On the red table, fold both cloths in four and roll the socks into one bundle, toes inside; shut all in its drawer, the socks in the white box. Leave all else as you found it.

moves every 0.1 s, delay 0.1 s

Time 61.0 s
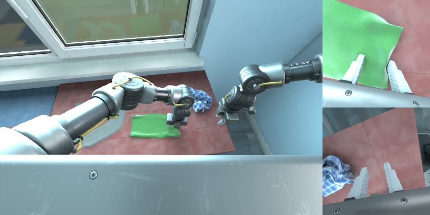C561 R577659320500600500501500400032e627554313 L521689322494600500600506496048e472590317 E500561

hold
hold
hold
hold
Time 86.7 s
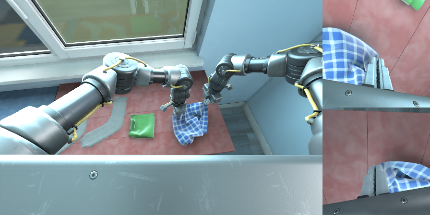C561 R570668355500600500535500406003e609563324 L520668339501600500473500596003e466573326 E500561

R498442505500510500500e509464500 L481442523500508501500e480455516
R499443505499511500500e507465500 L481442523500508501500e483443513
R499443506499511500500e504465499 L481442523500508501500e486437510
R498442506499510500500e503464499 L481442522500508500500e484440506
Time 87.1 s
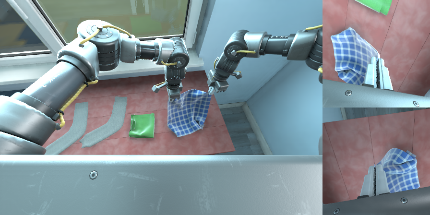C561 R569644358500600500520500402003e612548324 L512644348500600501484499599003e459552332 E500561

R498443505500510500500e499458498 L481444522499508500500e485446502
R498443505500510500500e496451497 L481444522499508500500e487449498
R498442506499510500500e495452495 L481442523500508500500
R499446505499509500500e493456494 L482446521500507500500
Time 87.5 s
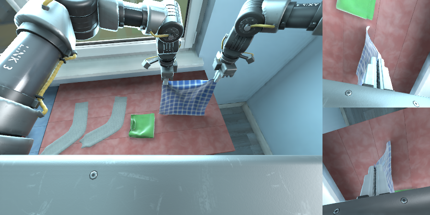C561 R569620360499600500506500400003e612530322 L505620358501600500496500600003e453530332 E500561

R499467503500506500500e494473496 L489467513500504500500
R499490499e498489498 L496490503
R500515486e505503498 L500515486
R501530472e512513497 L501530472
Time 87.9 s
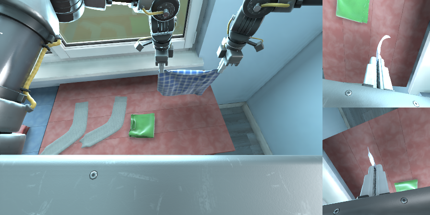C561 R568616357500600500501500400003e611523320 L502616357500600500499500600003e450525331 E500561

R501537464e514520497 L500537463
R500536462500500500500e515525497 L500536462
R500536461e512529498 L499536462
R500536462 L499537462
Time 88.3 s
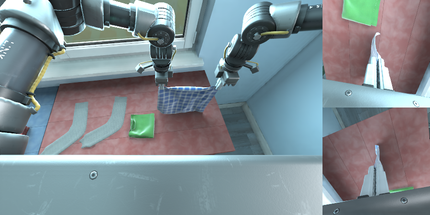C561 R569630343500600500501500400003e617533320 L502629343500600501499499600003e447535334 E500561

R500535463 L500536462
R500535461 L501535460
R500532459 L500532459
R500530456 L499530456
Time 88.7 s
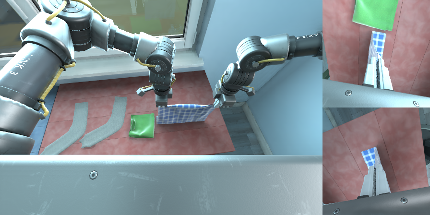C561 R569646325500600500501500400003e620544318 L502646325500600500499500600003e448547334 E500561

R499528455 L499527455e514524497
R500527453 L500526453e517522496
R500525454 L500525454e517525495
R500524454 L500525454
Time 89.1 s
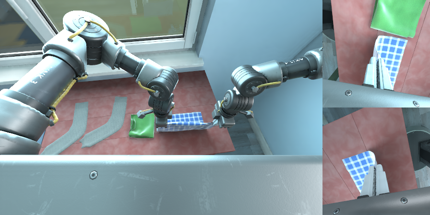C561 R569655308500600500501500400003e621556318 L502655308501600501499499600003e454558333 E500561

R500524453 L500525453
R500523456e498539493 L499523456
R499514472e500529493 L500513472
Re500512497 L500505489
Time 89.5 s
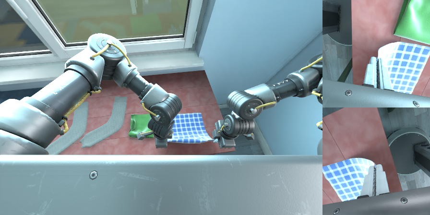C561 R569664292500600500501500400003e620570316 L502664292501600501499499600003e462569329 E500561

R500500499
hold
hold
hold
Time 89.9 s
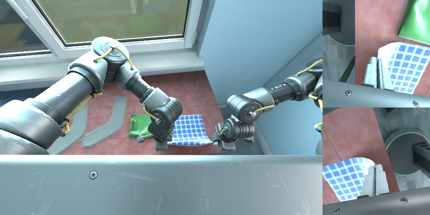C561 R569664291500600500501500400003e620570315 L502664291501600500499500600003e462569329 E500561

hold
R500500500 L501499499
hold
L500500500
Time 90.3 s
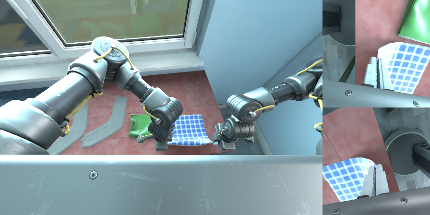C561 R569664291500600500501500400003e620570315 L502664291500600500499500600003e462569329 E500561

hold
hold
hold
R498501518500499500500 L498501516500499500500
R496503537500498500500 L496503531500498500500
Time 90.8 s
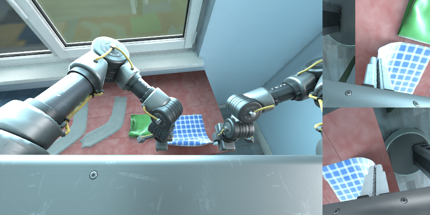C561 R568664294500600500501500400003e620570316 L502664294500600501499499600003e461569330 E500561

R495506547500498500500 L495506540500497500500
R495509545500498500500 L495509539e481497505
R496514542500498500500 L496514538500498500500e485500503
R497518538 L497519535
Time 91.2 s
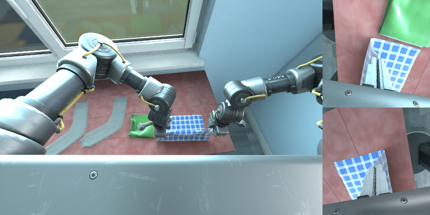C561 R567668312500600499504499400003e620568316 L500668309500600500496500600003e453567331 E500561

R498523536 L498523534
R498525533 L498525533
R499524531e487510505 L498524531
R499523527 L498523527
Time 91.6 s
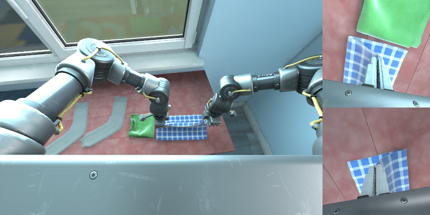C561 R566678326500600499505499400003e614572318 L499678323500600500495500600003e450573330 E500561

R499520523 L499521523
R499519520 L500519520
R499518519 L500518519e500517494
R499516517 L499516517
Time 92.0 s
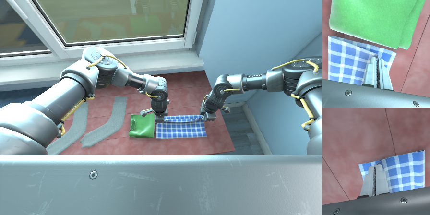C561 R565686336500600499505499400003e609577320 L499686332500600500495500600003e451579329 E500561

R499510510 L499510510
L500503504
L500500500
hold
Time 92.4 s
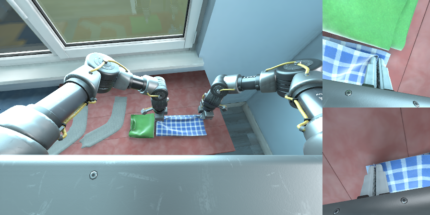C561 R565689338500600500505500400003e607578320 L499689335500600500495500600003e452581327 E500561

R501500500
hold
R500500500
hold
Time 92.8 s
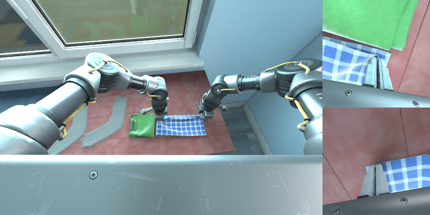C561 R565689338500600500505500400003e608578320 L499689335500600500495500600003e452581327 E500561

R500500499500500500529 L500500500500500500529
R500500500
hold
hold
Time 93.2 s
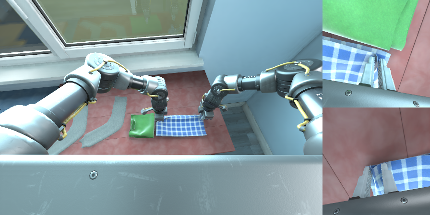C561 R565689338500600500505500400032e607578320 L499689335500600500495500600024e452581328 E500561

hold
L500499499
R500489499 L500489499
R499470500500499500500 L499470500
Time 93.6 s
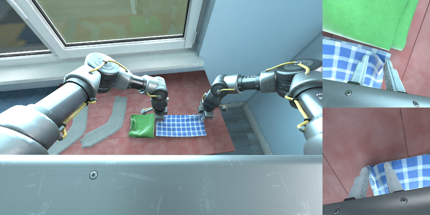C561 R565688338500600500505500400032e608578320 L499688335500600500495500600032e451580328 E500561

R491459500500494500500e504472507 L490459499
R477461497500484500500e490473513 L475460495
R462470494500474500503e475481517 L458470491500501500500
R450480494500467500500e461487520 L445480490
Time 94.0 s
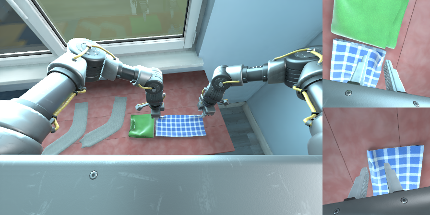C561 R556673337499600500525500403032e604568325 L489672333500600501496499600032e438569333 E500561

R444486494500464500505 L439486489499501500500
R443488493500462499500 L438488487499501500500
R444488492500462500500 L439488487e442483492
R444489492500462500500 L439487487500501500500
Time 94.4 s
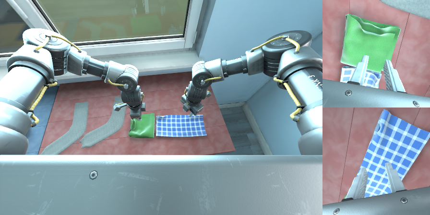C561 R531667333500600500576500435037e585564332 L462666327501600501497499600032e414563331 E500561

R444488493500462500504 L439487487499502501500
R444488493500462500500 L439488487
R444488493500462500500e443487501 L439488488500501500500
R444488493500462500500e442485498 L439487488500501500500
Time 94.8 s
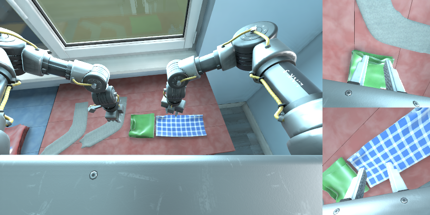C561 R511663331500600500598500478041e561560334 L440662323500600500499500600032e389557321 E500561

R455491494500470500500e454488496 L452490490e451496467
R478495496500485500500 L477495494e473504480
R495498500 L495498499e493503494
hold
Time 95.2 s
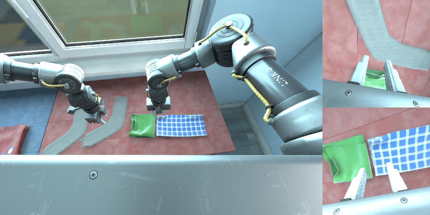C561 R499660330501600500600499506041e550556334 L427659320501600500500500600032e377556313 E500561

hold
hold
hold
R498500498 L497501499
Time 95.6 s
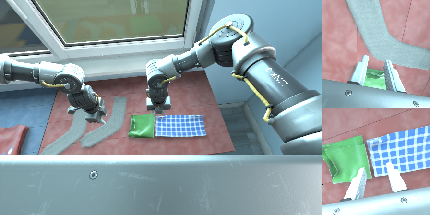C561 R499660330500600500600500505041e549556333 L427659320500600500499500600032e377556313 E500561

R499500499 L498501499
R500500499
hold
hold
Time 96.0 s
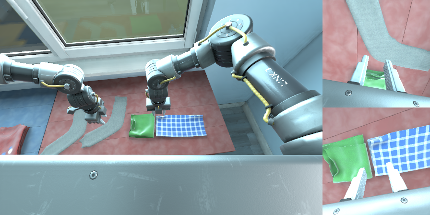C561 R498660329500600500600500505041e548557333 L426659320500600500499500600032e376556312 E500561

hold
R502519496500500500504
R505539492500500499507
R507550490500500498500e498541492
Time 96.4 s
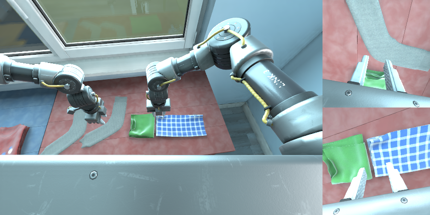C561 R499668328501600500600499505042e548563332 L427659320500600500499500600032e376556313 E500561

R506548491501500498509e499544489
R506545491
R504539492501500499500e499536488
R501529495e500530489
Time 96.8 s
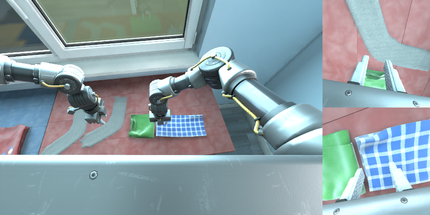C561 R501688324504600500600496505051e547579327 L426659320500600500499500600032e376556312 E500561

R499521498e499522491
R499511500
R501505500500501500492
R503505500 L499500501
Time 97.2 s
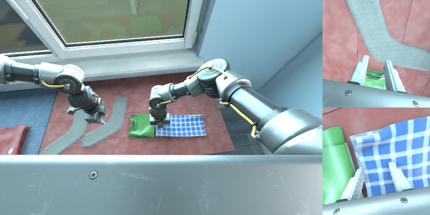C561 R501691324503600500600497505050e547585326 L426659320500600500499500600032e376556313 E500561

R504505500500500499490
R507505501500500498490
R509505501500500498490
R510505500500500499490
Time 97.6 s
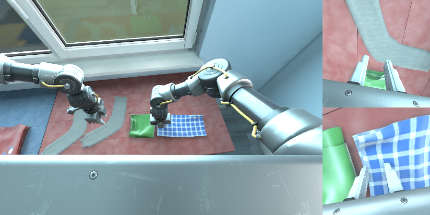C561 R502691324503600500600497505032e549585326 L426659320500600500499500600032e376556313 E500561

R509505500500500499490
R508505500500500498490
R508505501500500498490
R508505501499500498493
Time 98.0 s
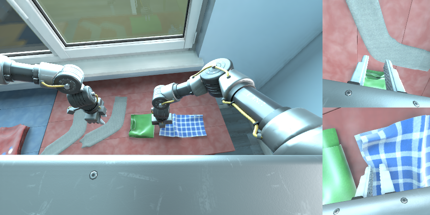C561 R504691324503600501600497505014e550584326 L426659320500600500499500600032e376556313 E500561

R509505501499500499493
hold
hold
hold
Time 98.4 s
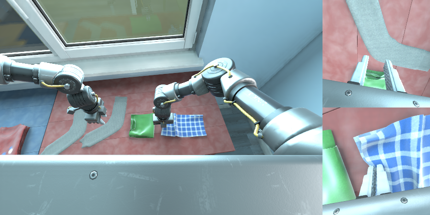C561 R505691324503600500600497505006e552584327 L426659320500600500499500600032e376556313 E500561

hold
hold
hold
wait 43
R504503500500500500500
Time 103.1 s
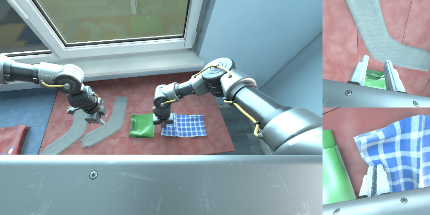C561 R505691324503600500600497505005e552584327 L426659320500600500499500600032e376556313 E500561

R507496500500500504500
R510488500500500509500
R511481501499500513495
R510480500499500513500
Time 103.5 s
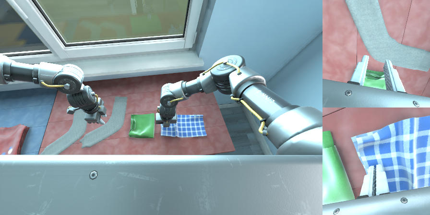C561 R508687324492600500600508505003e564582329 L426659320500600500499500600032e376556312 E500561

R506487500500500508500
R502495500
L499501500
R499500500
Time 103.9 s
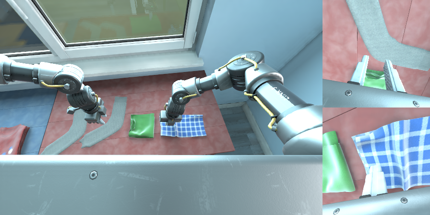C561 R510683324485599500599515505000e572580329 L426659320500600500499500600032e376556312 E500561

hold
hold
R499502500500500497517
R496505500500500494533
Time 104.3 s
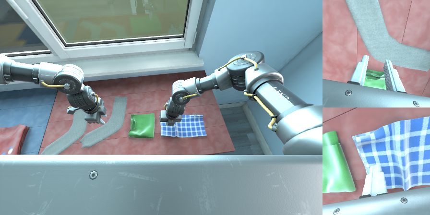C561 R510684324486599500599514505000e570580329 L426659320500600500499500600032e376556312 E500561

R494506500500500492500
R494506500501500491540
R495506500501500491537
R496506500500500492500
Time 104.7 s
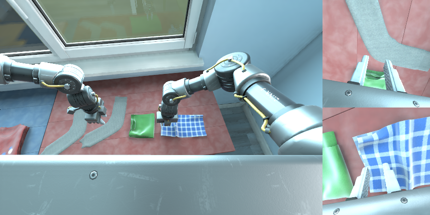C561 R508686324498600500600502505042e559581329 L426659320500600500499500600032e376556312 E500561

R497508500
R499510500
R500512500
R500512500
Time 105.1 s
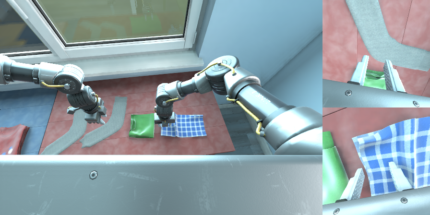C561 R507690324502600500600498505050e554584327 L426659320500600500499500600032e376556312 E500561

hold
R501503500501500500490
hold
R502503500500500500490
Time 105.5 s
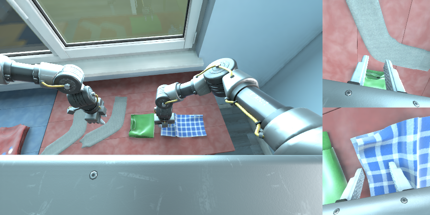C561 R507691325503600501600497505044e553585327 L426659320500600500499500600032e376556313 E500561

R502503500500500501490
R503503500500500501490
R503503500500500501490
R503503500500500501490
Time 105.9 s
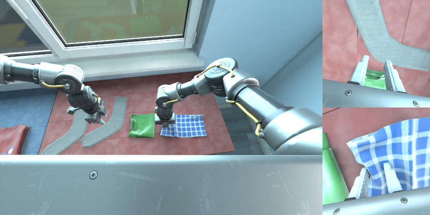C561 R508691325503600501600497505025e554584327 L426659320500600500499500600032e376556313 E500561

R502503500500500501490
R502504500499500501490
R502504500499500501492
R503504500500500500493
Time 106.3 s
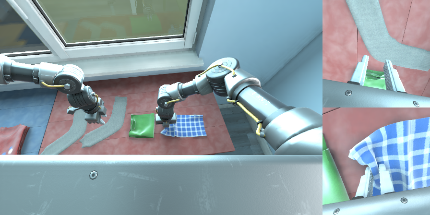C561 R509691325502600500600498505012e555584327 L426659320500600500499500600032e376556313 E500561

R502504500500500500494
R500502499500500501500
R495495499500501505500
R489486499500501508500
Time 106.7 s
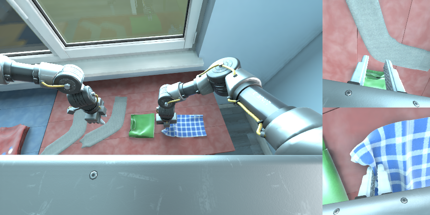C561 R509691324500600500600500505008e557584327 L426659320500600500499500600032e376556312 E500561

R486479500500500510500
R486478499499500510500
R491486499499500506500
hold
